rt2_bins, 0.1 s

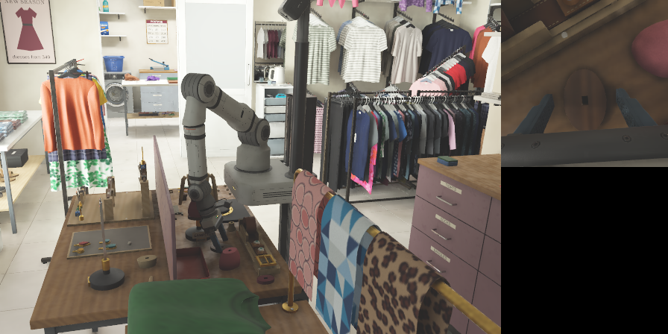R 252 256 27, -34 16 -93, 43 90 0, 84. Base. Camera 566 1736 786, -26 -92 -29, -96 27 2

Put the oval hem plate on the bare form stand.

0 128 128 126 128 128 128 61 128 128 128
